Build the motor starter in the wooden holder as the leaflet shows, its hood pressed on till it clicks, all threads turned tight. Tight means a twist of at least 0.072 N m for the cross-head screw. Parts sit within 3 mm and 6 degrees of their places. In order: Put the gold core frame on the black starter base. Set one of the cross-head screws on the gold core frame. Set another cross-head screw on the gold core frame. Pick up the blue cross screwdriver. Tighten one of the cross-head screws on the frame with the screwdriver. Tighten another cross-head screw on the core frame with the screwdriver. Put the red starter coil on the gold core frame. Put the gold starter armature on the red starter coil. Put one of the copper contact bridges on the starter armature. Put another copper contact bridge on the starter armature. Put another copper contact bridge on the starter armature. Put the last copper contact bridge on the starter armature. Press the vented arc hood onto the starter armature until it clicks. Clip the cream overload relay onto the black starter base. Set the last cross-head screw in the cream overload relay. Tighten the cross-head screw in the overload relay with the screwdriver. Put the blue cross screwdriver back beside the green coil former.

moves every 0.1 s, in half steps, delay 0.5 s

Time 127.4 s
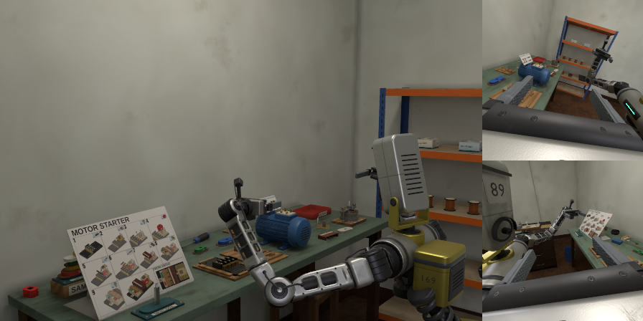C509 R622599735423507436436484575110e679666772 L520608685553507585585497447110e527659607

hold
R500498500 L500498500
R500490500e500490500 L500490500e500490500
R500480500e500480500 L500480500e500480500
R500470500e500470500 L500470500e500470500
R500462500e500462500 L500464500e500464500
R500454500e500454500 L500454500e499456502
R500448500e501448503 L500446500e498450503
R500452500e499452502 L500452500e499454502
R500454500e499456502 L500456500e500456500
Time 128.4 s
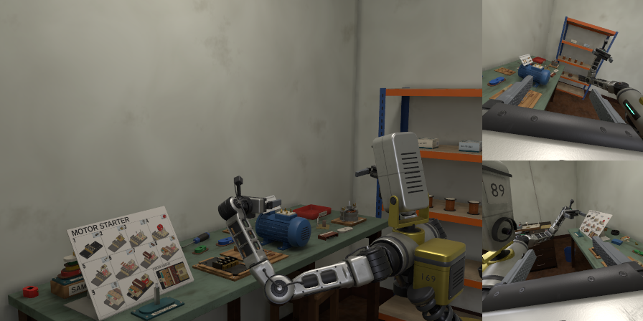C509 R622596735423507436436484575110e679662772 L520605685553507585585497447110e527655608

R500460500e500460500 L500460500e501460498
R500460500e500460500 L500460500e500460500
R500462500e501462498 L500462500e500462500
R500458500e500460500 L500458500e500458500
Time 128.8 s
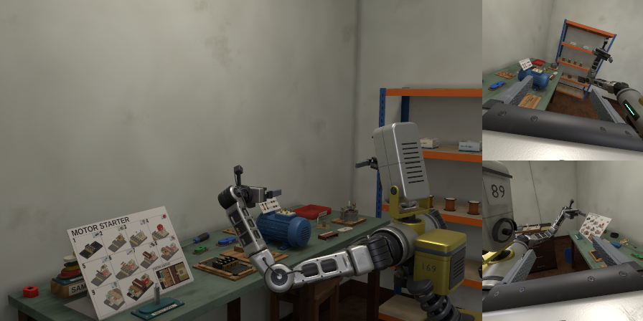C509 R622585735423507437436484575110e679651773 L520595685553507585585497447110e527645608

R500460500e500460500 L500460500e501460498
R500458500e500458500 L500458500e500458500
R500460500e500460500 L500460500e500458500
R500460500e500462500 L500460500e500460500
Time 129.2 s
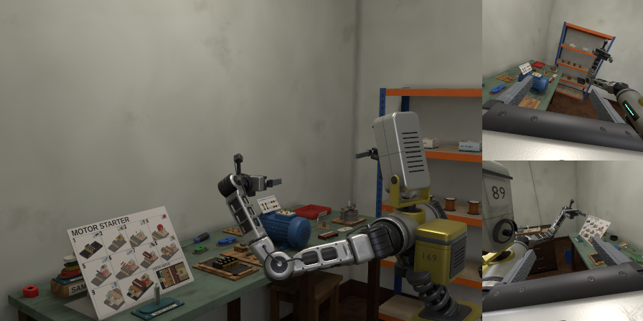C509 R622575735423507437436484575110e679642773 L520585685553507585585497447110e527636608

R500460500e500460500 L500460500e500460500
R500460500e500460500 L500460500e500460500
R500462500e500462500 L500462500e501462498
R500460500e500462500 L500462500e500460500
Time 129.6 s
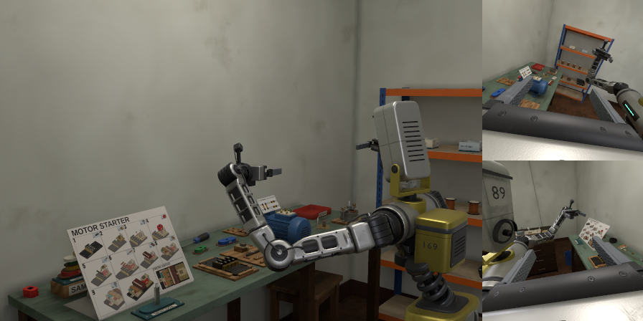C509 R622566735423507436436484575110e679633773 L520576685553507585585497447110e527627608

R500458500e500460500 L500458500e500458500
R500460500e500460500 L500458500e500460500
R500462500e500462500 L500462500e500462500
R500462500e500462500 L500462500e500462500
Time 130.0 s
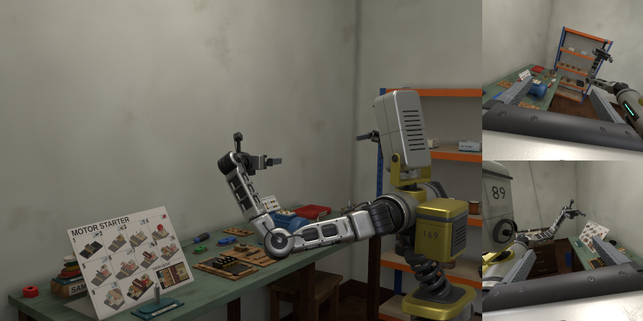C509 R622559735423507436436484575110e679625773 L520569685553507585585497447110e527619608

R500462500e500462500 L500462500e500462500
R500462500e500462500 L500462500e500462500
R500464500e501464498 L500464500e500462500
R500466500e501466498 L500466500e502464497
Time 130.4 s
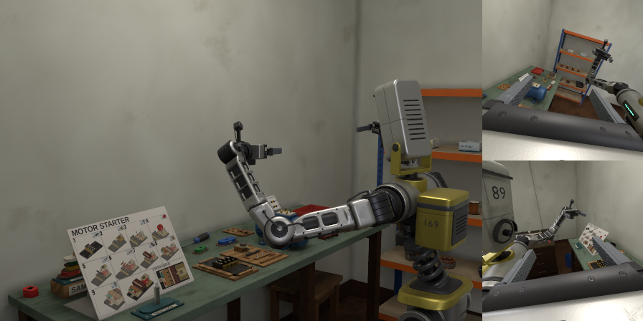C509 R622551735423507436436484575110e679617773 L520560685553507585585497447110e527610608

R500472500e500474496 L500472500e503468495
R500482500 L500482500e502480497
hold
hold
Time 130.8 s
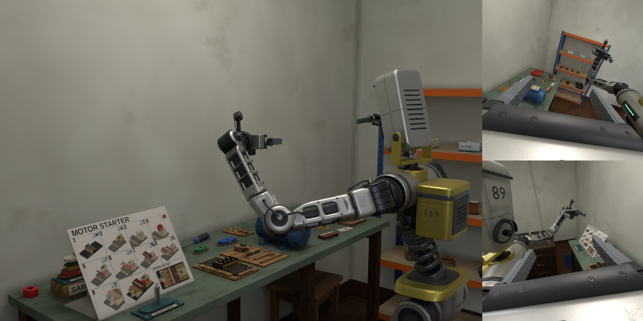C509 R622542735423507436436484575110e679608773 L520552685553507585585497447110e527602608

hold
hold
R500498500 E501501
E516512
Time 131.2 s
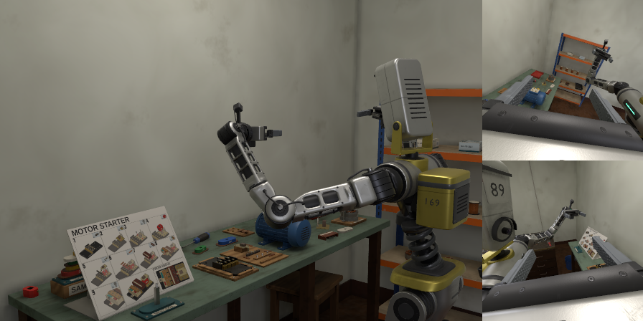C509 R622538735423507436436484575110e679605772 L520547685553507585585497448110e527598607

E545533
E577556
E600573
E604576
E587563
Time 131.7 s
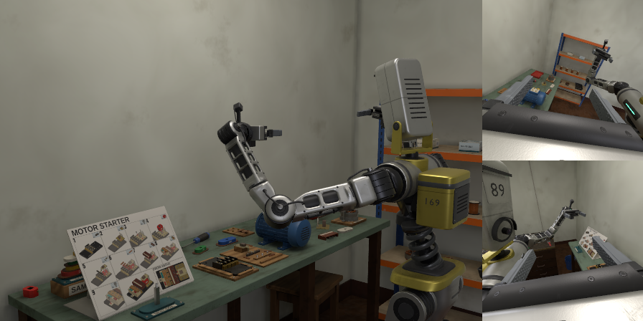C509 R622537735423507436436484575110e679604772 L520547685553507585585497447110e527598607

E555540
hold
hold
hold
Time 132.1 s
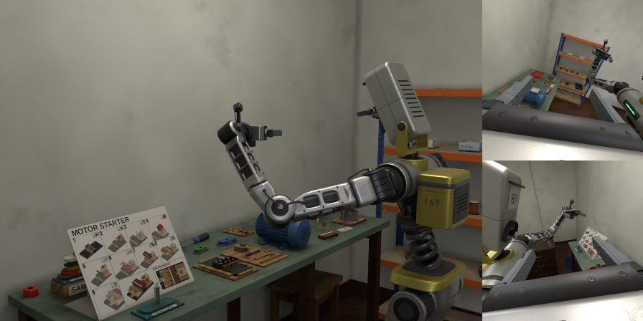C509 R622537735423507436436484575110e679604772 L520547685553507585585497447110e527598607

hold
hold
hold
B501500500
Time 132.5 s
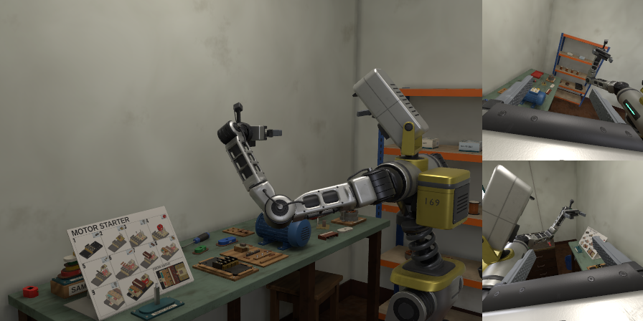C509 R622537735423507437436484575110e679604772 L520547685553507585585497447110e527598607

B508500500
B519500500
B533500500
B545500500
B554500500
B560500500
B564500500
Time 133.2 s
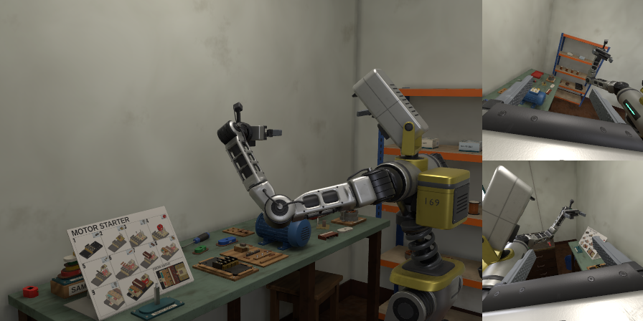C509 R620537737423507437436484575110e676604774 L518547687553507585585497447110e525598610

B564500500
B562500500
B556500500
B548500500
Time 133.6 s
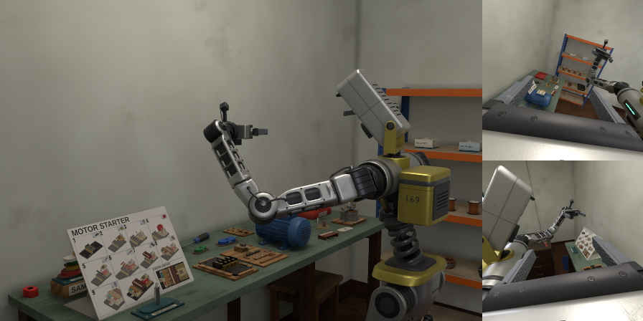C509 R606537749423507437436484576110e660604788 L504547699553507585585497448110e508598624

B538500500
B526500500
B512500501
B503500507
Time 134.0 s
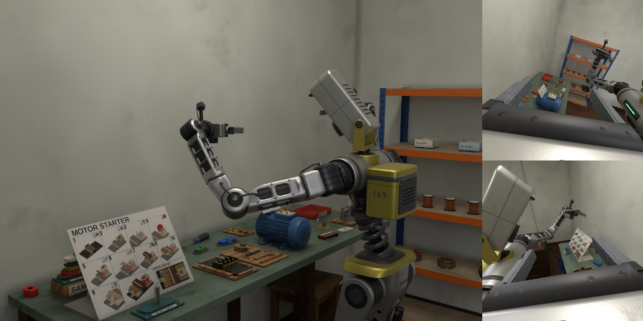C509 R585537767423507437436485576110e640604806 L483547717553507585585497447110e488598641

B502500521
L498498496 B505500539
L495502498 B507500554
R496500500 L497502497 B508501561
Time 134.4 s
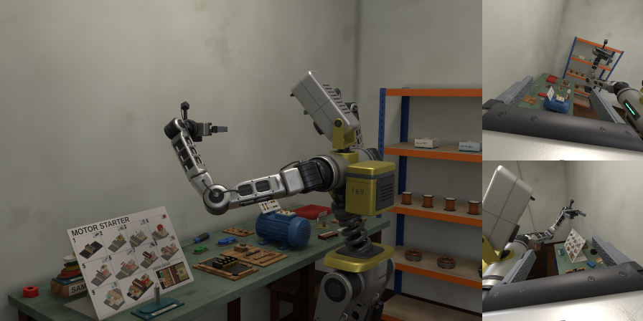C509 R573538777423507436436485575110e630604814 L472548727553507585585496447110e479598649

B509501561
B508500553
B505500538
B502500519
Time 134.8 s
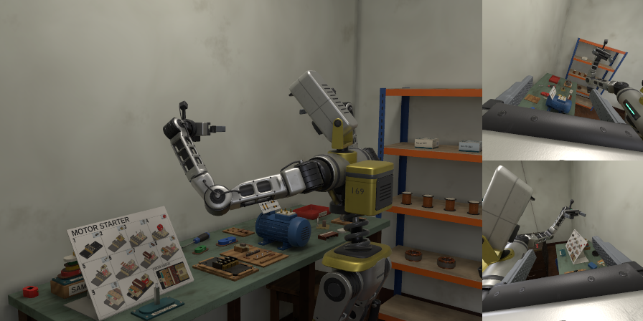C509 R567537776428507431431484570110e617604817 L469547717546507589589497454110e483598638

L503498504
hold
hold
R500500500
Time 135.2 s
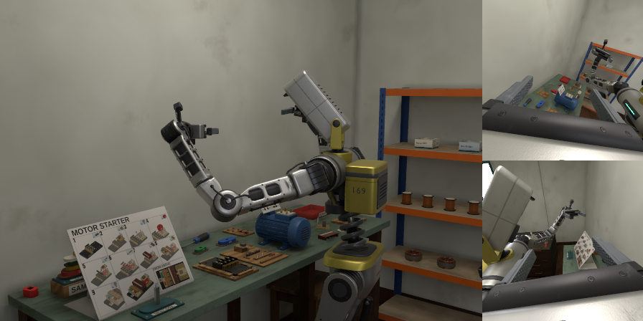C509 R550537771441507420420485557110e595604821 L464547697530507595595497470110e490598623

hold
hold
hold
E490501
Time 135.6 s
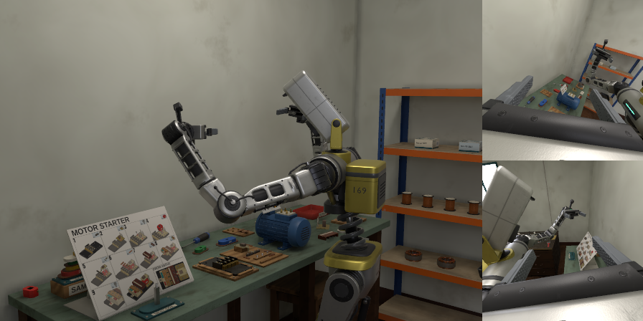C509 R549537771443507418419484556110e594604821 L464547695529507596596497472110e491598622

E466502
E432504
E398506
E373508
E359509
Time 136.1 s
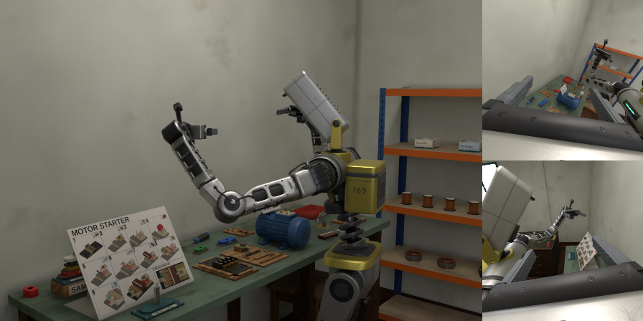C509 R549537770442507419419484556110e594604821 L464547695529507596596497472110e491598622

E360509
E374508
E400506
E436504
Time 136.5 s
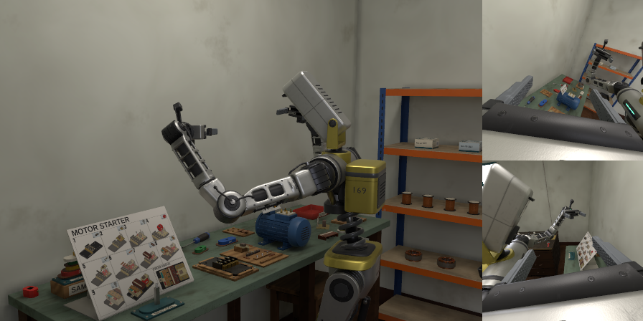C509 R549537770442507419419484556110e594604821 L464547695529507596596497472110e491598622

hold
hold
hold
hold
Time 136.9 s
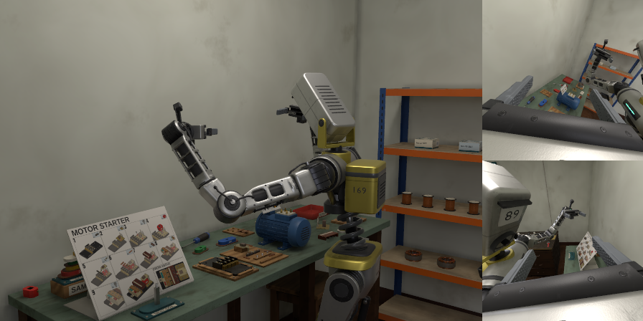C509 R549537770442507419419484556110e594604821 L464547695529507596596497472110e491598622

hold
hold
R491506526503506497500
R480512557507512492500
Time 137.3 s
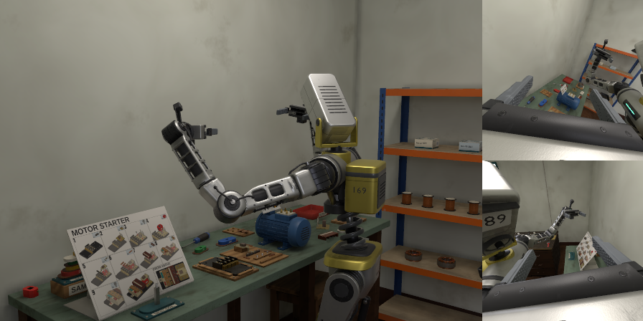C509 R549537770442507418419484556110e594604821 L464547695529507596596497472110e491598622

R470518585510518489500
R465522600514522486494
R464526608514526484500
R468528610514526484493
R472534609512526483500
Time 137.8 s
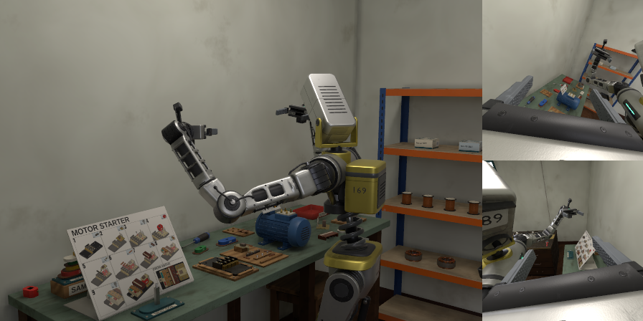C509 R547538776439510421421485559110e596603821 L464547695529507596596497472110e491598622

R472538609512526483491
R475544608511526481500
R477548607511526481492
R481554603510526482500
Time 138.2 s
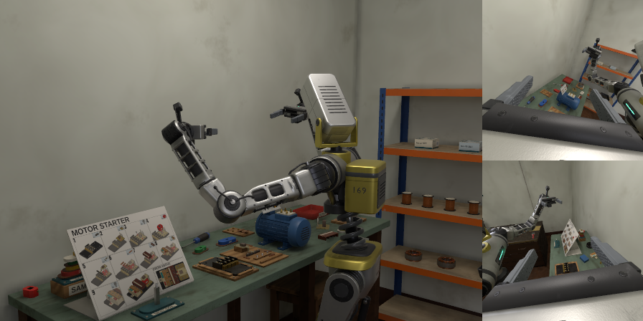C509 R539544801428526436432487572097e601598823 L464547695528507596596497472110e491598622

R486560601509526482492
R491568597507526481500
R495572594507526481492
R500578589507524481500
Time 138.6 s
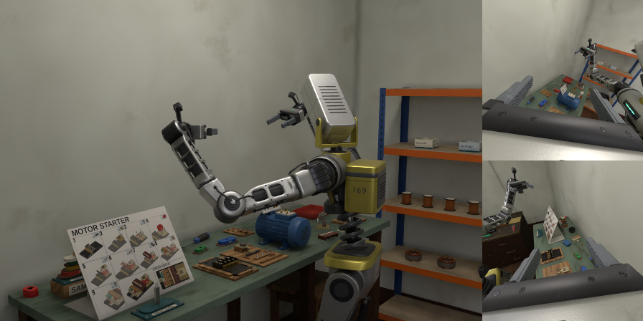C509 R534554824422541452444490582080e605593825 L464547695528507596596497472110e491598622

R506580585507522481493e509506499
R510584580505522480500
R510588575504522482493
R515590571504522482500
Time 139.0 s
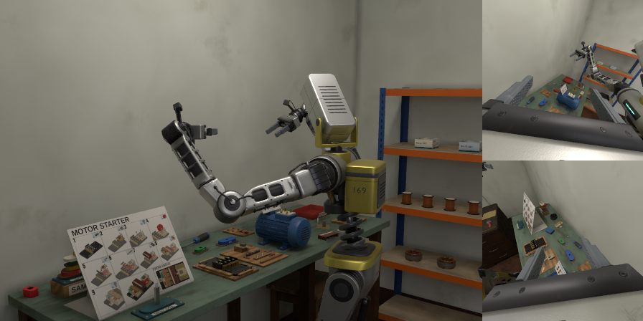C509 R533566842421552467457492590064e608592825 L464547695528507596596497472110e491598622

R521590567502520484496
R530590559502520484500
R536594553502520484495
R545592548501518485500
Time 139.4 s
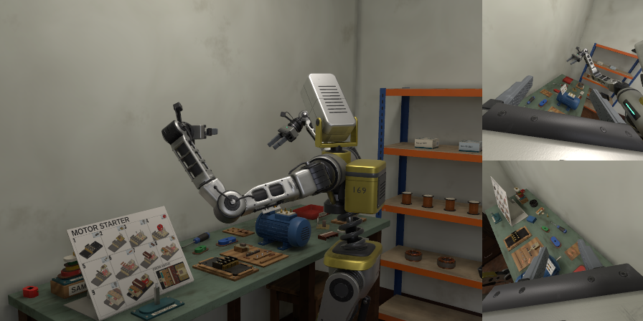C509 R534584859425563481471494596050e611594824 L464547695529507596596497472110e491598622

R551592543501518485500
R557590537501518485500e537514490
R562588530498516487500
R567586526498514489500
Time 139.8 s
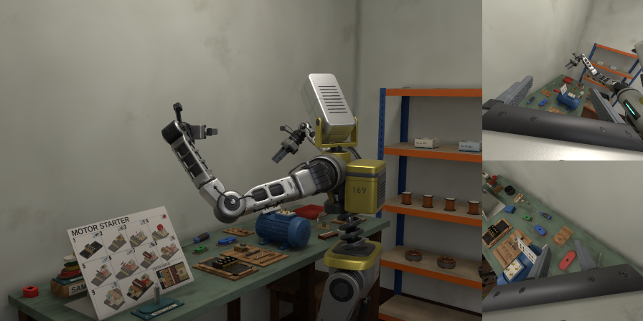C509 R540604872431572492485496599041e616596823 L464547695529507596596497472110e491598622

R573584521498514487500
R577582516498514487500
R579578511498514489500
R583574506499512491500e538530477
